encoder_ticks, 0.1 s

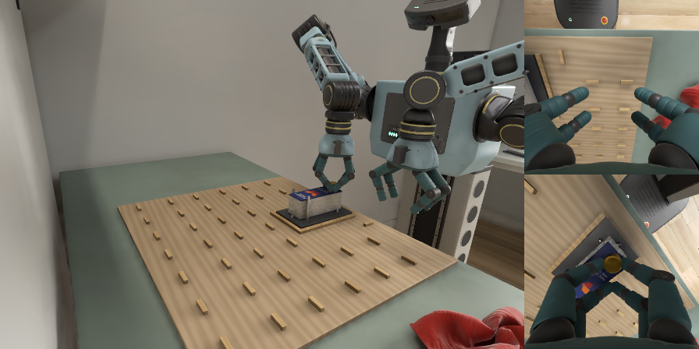R joints 137 12 -127 112 -48 57 112, 373 -24 89, 0 0 -100, -76 65 0, 16, tips 18 -15 130, 19 17 131, -19 6 127, -19 -4 127. L joints 147 43 -139 125 -58 68 149, 380 178 114, 0 0 -100, -1 100 0, 54, tips 19 35 118, 19 -35 118, -19 -35 118, -19 35 118. Torso joints 582. Base. Camera 928 516 357, -51 -80 -31, -85 53 3
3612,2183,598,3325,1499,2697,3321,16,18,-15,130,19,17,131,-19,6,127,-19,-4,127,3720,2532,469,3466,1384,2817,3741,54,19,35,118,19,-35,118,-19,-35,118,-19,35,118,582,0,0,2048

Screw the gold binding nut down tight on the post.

3632,2172,578,3327,1518,2679,3419,2,18,11,117,19,-20,109,-19,-17,112,-19,20,111,3720,2532,469,3467,1384,2817,3741,54,19,34,117,19,-35,118,-19,-36,118,-19,35,118,582,0,0,2048
